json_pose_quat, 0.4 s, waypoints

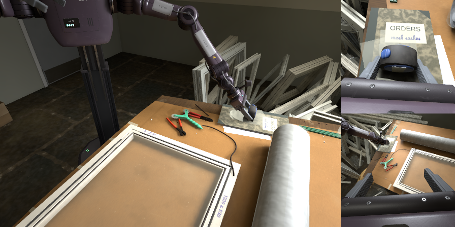R 410 -39 553, 26 78 -57, 95 -30 1, 110. L 497 739 36, 46 54 -70, 76 -65 0, 71. Camera 1202 106 649, -78 23 -58, 29 96 0
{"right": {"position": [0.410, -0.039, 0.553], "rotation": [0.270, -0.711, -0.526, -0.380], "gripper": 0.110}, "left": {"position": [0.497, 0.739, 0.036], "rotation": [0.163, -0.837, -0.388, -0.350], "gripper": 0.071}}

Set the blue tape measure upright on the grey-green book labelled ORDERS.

{"right": {"position": [0.411, -0.038, 0.553]}, "left": {"position": [0.497, 0.739, 0.033], "rotation": [0.163, -0.838, -0.387, -0.348], "gripper": 0.098}}
